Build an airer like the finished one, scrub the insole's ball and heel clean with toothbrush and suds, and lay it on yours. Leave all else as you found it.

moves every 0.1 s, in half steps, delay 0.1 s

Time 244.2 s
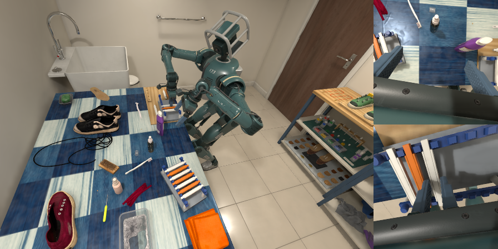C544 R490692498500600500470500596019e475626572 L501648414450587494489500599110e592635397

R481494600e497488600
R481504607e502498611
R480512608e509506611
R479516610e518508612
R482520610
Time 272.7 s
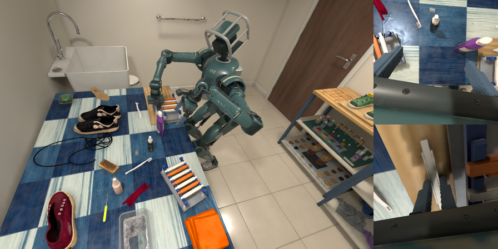C544 R463710498500600500595500531015e474636571 L501648414450587494489500599110e592635397

R501406503
R504408505500496500500
R512428515500474500500e503458521
R521452523500450500500e502470527
R527470532501436498500e500482533
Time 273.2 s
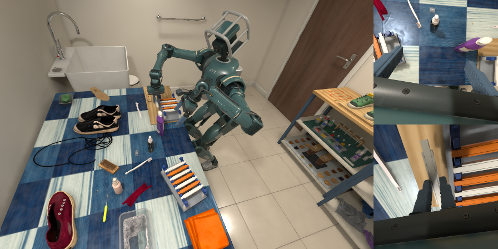C544 R464690499500600499593500538015e475625574 L501648414450587494489500599110e592635397

R529480536501430498500
R533484538500428500500
R533486538500428500500
R533486538500430500500
R531488537500430500500
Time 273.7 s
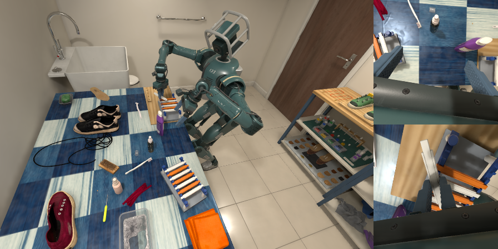C544 R472684509500600500554500584015e475622584 L501648414450587494489500599110e592635397

R531490537500428500500
R531492537500428500500
R529496536500428500500
R527502532500434500500e504500531
R521532523501454498500
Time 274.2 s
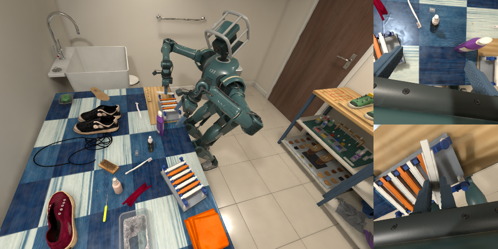C544 R480682518500600500492500600015e475623594 L501648414450587494489500599110e592635397

R512556515503478499500
R506546506
R502518504
hold
hold
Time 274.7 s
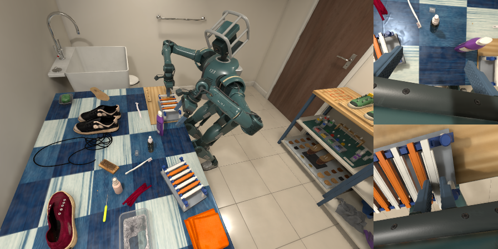C544 R483690522500600501471499596015e475627597 L501648414450587494489500599110e592635397

R499506502
R498514503499498502500
R498520503
R499520502500500500500
R501518498
